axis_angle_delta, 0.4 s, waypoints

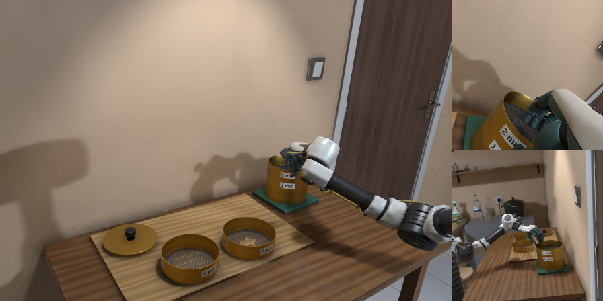R 526 -630 156, 23 -37 -90, 44 -79 44, 32, tips 15 23 124, 21 70 125, 4 70 125, -13 70 121, -28 73 109. Base. Camera 356 546 654, 30 -88 -36, -94 -34 6

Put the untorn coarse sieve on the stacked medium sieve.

position: 1.7 7.8 1.5; rotation: -0.05 -0.05 1.00 12.6; gripper: 3.2; thumb: 0.0 0.0 0.0; index: 0.0 0.1 0.0; ring: 0.0 0.0 0.0; little: 0.0 -0.1 0.0
base: 0.0 0.0 0.0
